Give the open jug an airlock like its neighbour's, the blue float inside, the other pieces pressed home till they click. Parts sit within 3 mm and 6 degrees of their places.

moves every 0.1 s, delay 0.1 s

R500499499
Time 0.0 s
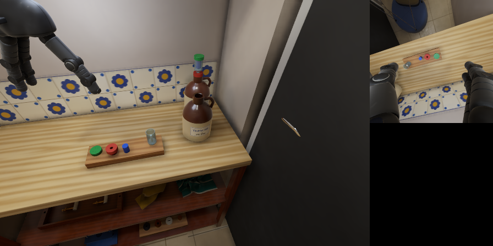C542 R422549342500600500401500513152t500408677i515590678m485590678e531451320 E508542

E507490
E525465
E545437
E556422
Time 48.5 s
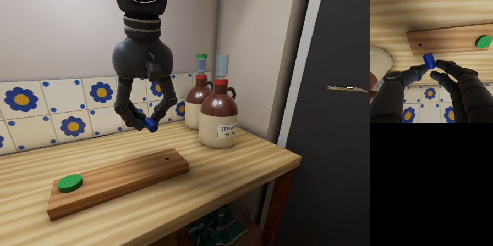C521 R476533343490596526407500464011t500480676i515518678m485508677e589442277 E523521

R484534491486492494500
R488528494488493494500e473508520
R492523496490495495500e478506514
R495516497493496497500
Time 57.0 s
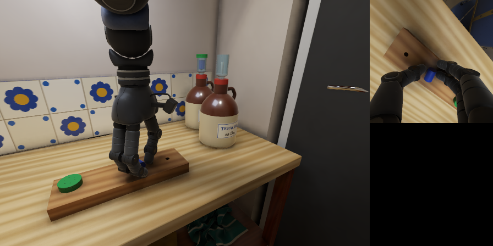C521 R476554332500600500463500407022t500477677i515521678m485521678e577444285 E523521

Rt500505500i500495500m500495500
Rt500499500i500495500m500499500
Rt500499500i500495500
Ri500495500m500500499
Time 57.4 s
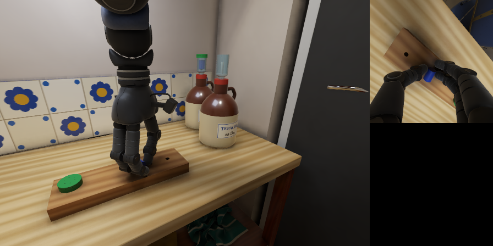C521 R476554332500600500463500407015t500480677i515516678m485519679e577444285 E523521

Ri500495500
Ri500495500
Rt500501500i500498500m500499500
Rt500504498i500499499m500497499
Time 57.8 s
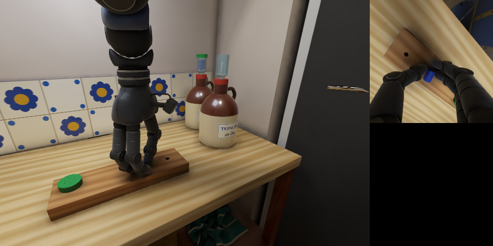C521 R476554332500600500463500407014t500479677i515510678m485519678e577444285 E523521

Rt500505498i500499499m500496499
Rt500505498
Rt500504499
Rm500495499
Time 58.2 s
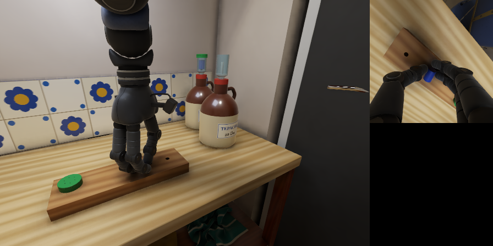C521 R476554332500600500463500407011t500481676i515509677m485519678e577444285 E523521

hold
hold
R499497499501498499500
R499494500502495499500
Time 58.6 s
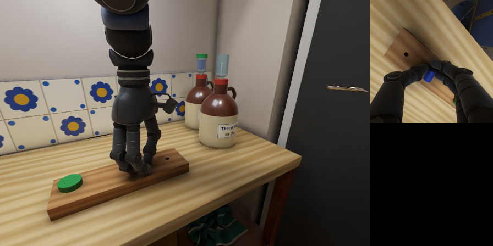C521 R476554332500600500463500407010t500481676i515509677m485519679e577444285 E523521

R499488500504491497500
R500484501506487496500
R500483501507485495500
R502484502507485495500
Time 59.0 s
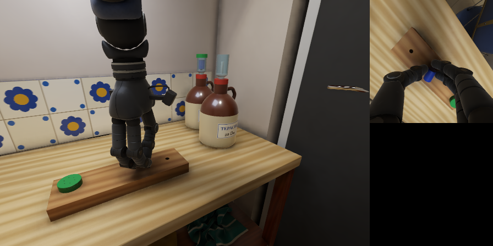C521 R476550333503600506476506403010t500481676i515509677m485519679e573439278 E523521

R503484502508485495500
R504485503509486496500
R504485503509486496500e501492483
R505486504509486495500e505497492
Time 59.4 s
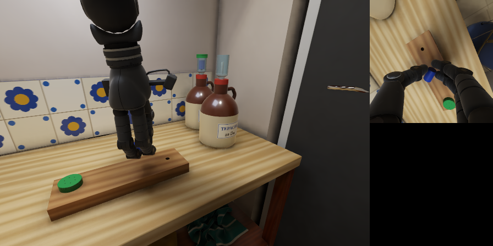C521 R478543334507598519499519402010t500481676i515509677m485519679e570433267 E523521

R505486504509486495500e509500498
R506486505509486495500e511501499
R506485505510486494500e509498492
R507486505510487494500t500502500m500494498
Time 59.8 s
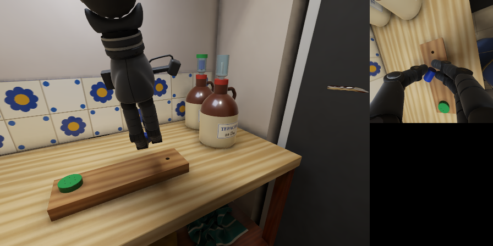C521 R480537337508594533522531407010t500481676i515509677m485519679e573432265 E523521

R507484505511488495500e511497490
R508482507511488495500e516501497
R510482509511488494500e515500494
R510480509511488494500e514497485
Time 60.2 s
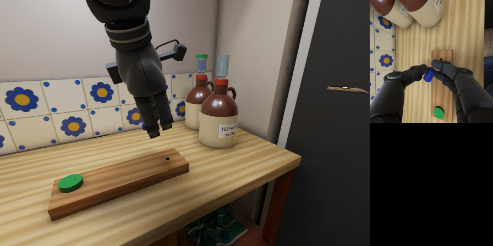C521 R484530340507587549541542419011t500480677i515509677m485519678e578432261 E523521

R511477509512489493500
R512476510512489493500
R513474512512490493500
R515472514512490493500e522503492
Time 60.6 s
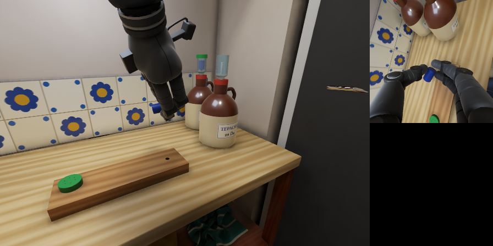C521 R489521345505577564559549436011t500480677i515509677m485518678e584430253 E523521

R516469515513490492500e527508500
R518468516513491492500
R518466517513492491500
R519463518513493491500
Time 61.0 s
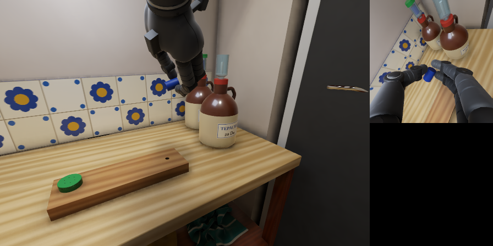C521 R497507352502563577573552455011t500480677i515509677m485518678e594431250 E523521

R519464518513494490500
R520464519513494489500e517501486
R519467518512494489500e515502488
R519470517512495488500e519507501
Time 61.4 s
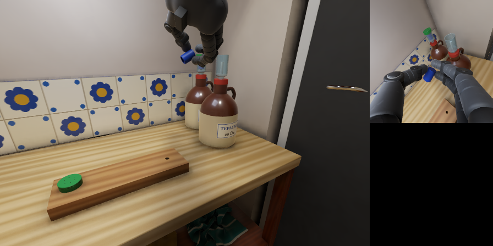C521 R506492361502548588584547473011t500480677i515509677m485518678e601432244 E523521

R518475517512496487500e520512512
R517479517511497487500e516510508
R515483515510497486500
R513486512510498485500
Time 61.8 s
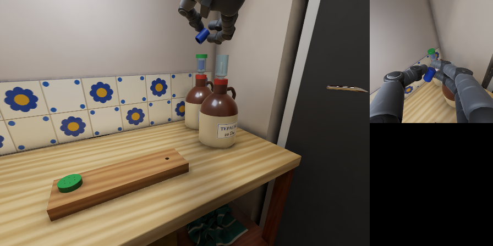C521 R514480369503532595593533486011t500480677i515509677m485518678e609436246 E523521

R512492511509498485500
R511497511508498485500
R511501510508499484500
R509504509507499484500
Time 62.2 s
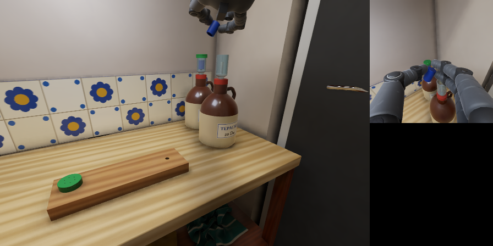C521 R521476375505519598599513492011t500480677i515509677m485518678e611437246 E523521

R507506508505499484500
R507507507505499483500e501501503
R506509506504499483500e500500503
R505510505503499484500e501502504
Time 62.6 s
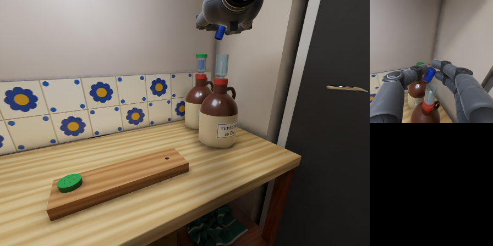C521 R525478379507509599599488494011t500480677i515509677m485518678e611437247 E523521

R503509504502499486500e502503505
R502508503501499489500e502502505
R500507501500500492500e502501504
R499506500500500495500e501502503
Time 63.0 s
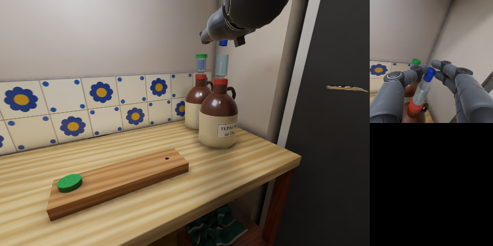C521 R527483381506504600595468495011t500480677i515509677m485518678e610437249 E523521

R499504500e502502502
R499503500500500499500
hold
hold
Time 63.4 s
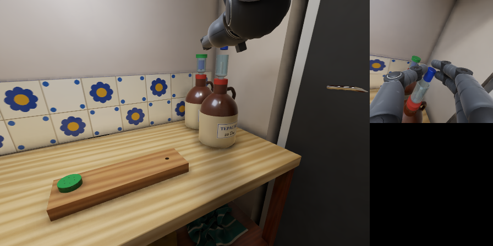C521 R528485381506504600593463495011t500480677i515509677m485518678e610437250 E523521

hold
R497500497
R496501496
R496502497
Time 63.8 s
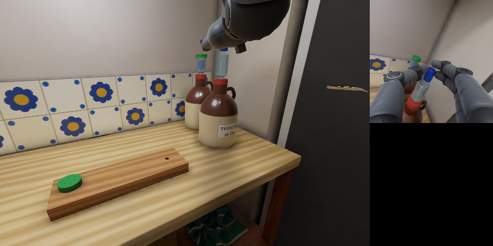C521 R527486381506504600593463495011t500480677i515509677m485518678e610437250 E523521

R497503498
R498505498
R498506499
R498506499
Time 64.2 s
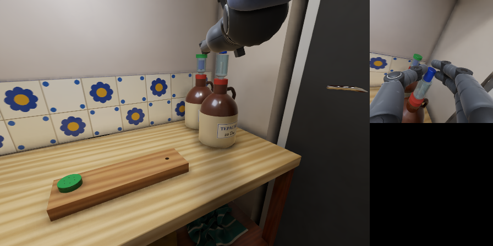C521 R527488380506504600593463495011t500480677i515509677m485518678e609437250 E523521

R499505499
R499504499
R499503500
R498502500
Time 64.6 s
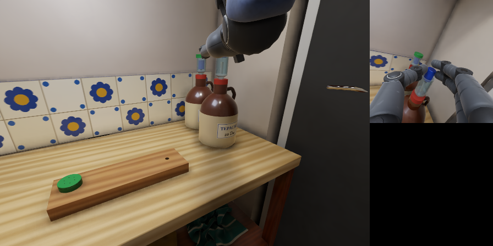C521 R527490380506504600593463496011t500480677i515509677m485518678e608437252 E523521

hold
hold
R499499499
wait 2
R499499500
R499500501
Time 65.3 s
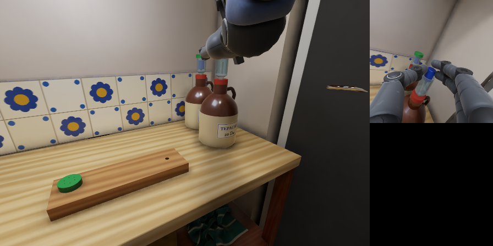C521 R527491380506504600593463495011t500480677i515509677m485518678e608437252 E523521

hold
hold
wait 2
Rm500496499
Rt500501500m500499500
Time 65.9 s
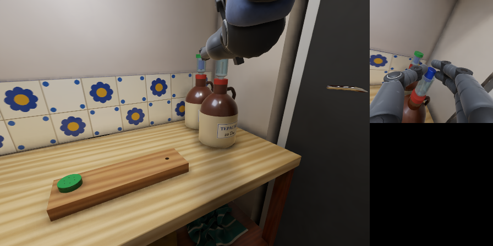C521 R527491380506504600593463495011t500480677i515509677m485518678e608437252 E523521

Rt500499500i500501500m500501500
Rt500498500i500503500m500502500
Rt500496500i500504500m500503500
Rt500495500i500505500m500504500
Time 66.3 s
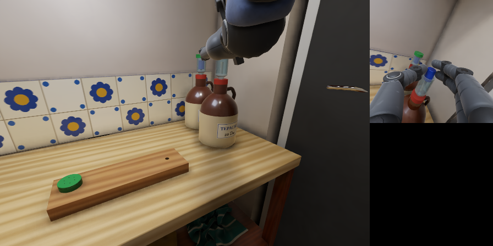C521 R527491380506504600593463495014t500479677i515510677m485520679e608437252 E523521

Rt500495500i500513501m500506500
Rt500497500m500503500
Rm500501499
Rt500500499i500505500
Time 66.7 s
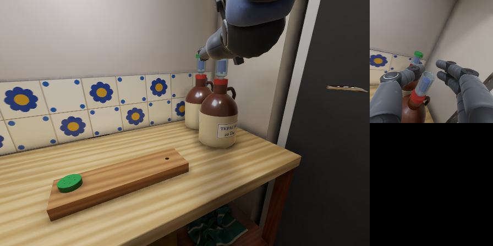C521 R527491380506504600593463495027t500474677i515521678m485525679e608437252 E523521

hold
hold
hold
hold
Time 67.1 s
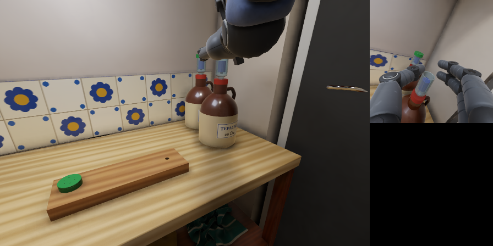C521 R527491380506504600593463495028t500474676i515524678m485524678e608437252 E523521

hold
R498493498499500502500t500496500i500504500m500504500
R496488496497500505500t500488500i500512500m500513500
R490484490494501509500t500487500i500513500m500514500e503496487
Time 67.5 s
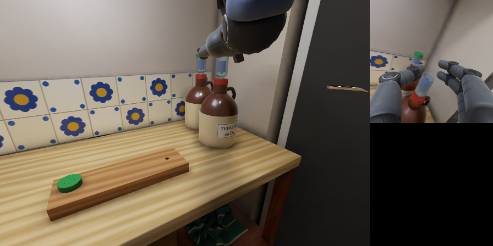C521 R527490380506505600594465496032t500472676i515526678m485526678e608437252 E523521

R483485484491501512500e498494484
R477490479489501513500i500505500e496494486
R476497477488501514500e496495490
R474505475488501513500e494495493
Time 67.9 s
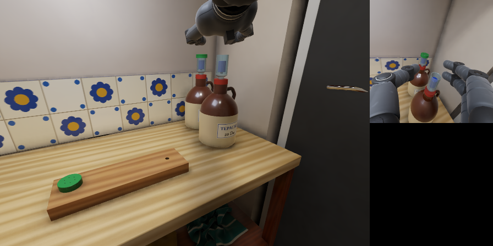C521 R519485373506520598598482498055t500460676i515538678m485538678e607435246 E523521

R471510472488501513500e492495495
R468513470487501513500e490495497
R468515469487501512500e491496499
R469516471486502511500
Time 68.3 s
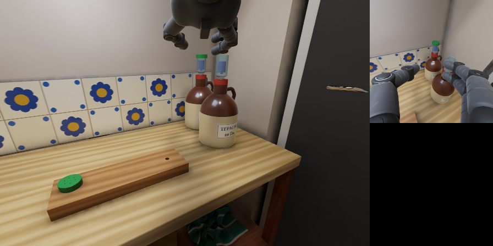C521 R507491360502538592600502497056t500460676i515538678m485538678e603432243 E523521

R471515474486502511500
R473514477485502510500
R474514479485502510500
R475513482485503509500e494502511
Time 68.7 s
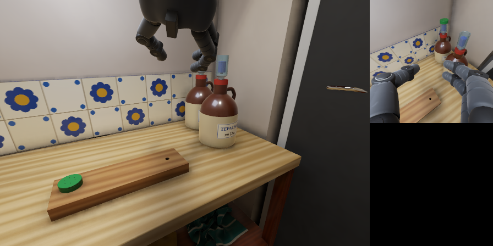C521 R495498349497556583598517492056t500460676i515538678m485539678e599431245 E523521

R476512485485504508500e492502512
R477512486484504508500e491503516
R479513489484505507500
R479513491484506506500
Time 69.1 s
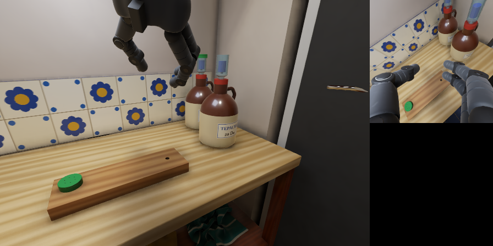C521 R485504342494573568594526480056t500460676i515538678m485539678e594432250 E523521

R478514491485507506500
R477516490485508505500
R476518490485509504500
R474519489486509503500
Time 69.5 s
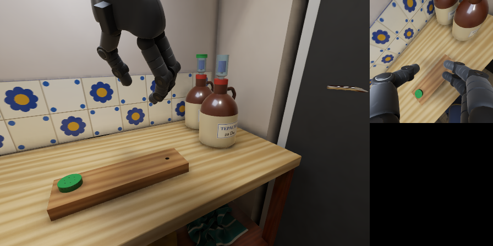C521 R476512337494586550589527463056t500460676i515538678m485539678e587433260 E523521

R472520488486510503500
R470522487487511502500
R469523486487512502500
R467525485488513502500e465503515
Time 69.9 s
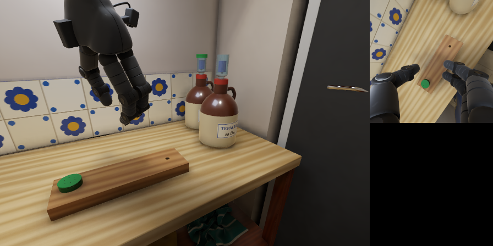C521 R464521331498594533580521444056t500460676i515538678m485539678e574435270 E523521

R467526485488513501500e464501508
R467525484489513501500e466507516
R469526486490514502500e473514527
R474524489490515502500
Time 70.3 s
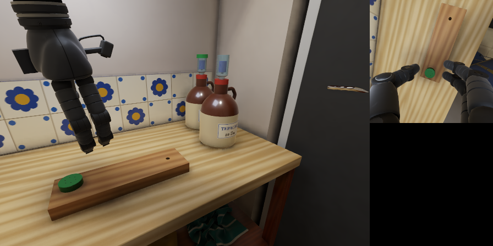C521 R451533324501599516566512426056t500460676i515538678m485539678e558437277 E523521

R479522490491514502500
R484518492493512502500
R489514494494510501500e493510513
R493510496495508501500e496503504
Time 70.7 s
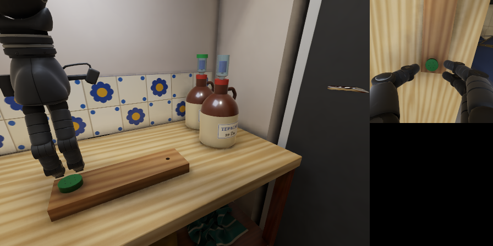C521 R442542320501600504549503413056t500460676i515538678m485539678e551445288 E523521

R496506498497505501500e500501501
R499504499499503501500
R500503499
hold
